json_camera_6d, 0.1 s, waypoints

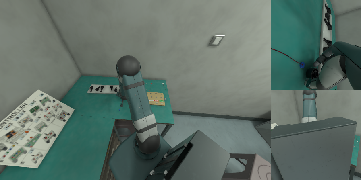R -127 75 933, 27 31 91, -82 -41 39, 21, tips 15 22 124, 15 73 126, 6 43 72. Base. Head -40 47. Camera 750, 0 -69 -73
{"arm": {"position": [-0.127, 0.075, 0.933], "rotation": [-0.499, 0.854, -0.146, -0.823, -0.414, 0.389], "gripper": 0.021, "thumb": [0.015, 0.022, 0.124], "index": [0.015, 0.073, 0.126], "middle": [0.006, 0.043, 0.072]}, "base": [0.000, 0.000, 0.000], "head": [-0.690, 0.815]}

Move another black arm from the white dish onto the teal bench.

{"arm": {"position": [-0.130, 0.052, 0.912], "rotation": [-0.499, 0.853, -0.151, -0.824, -0.413, 0.388], "gripper": 0.021, "thumb": [0.015, 0.021, 0.124], "index": [0.015, 0.073, 0.126], "middle": [0.006, 0.044, 0.074]}, "base": [0.000, 0.000, 0.000], "head": [-0.690, 0.815]}
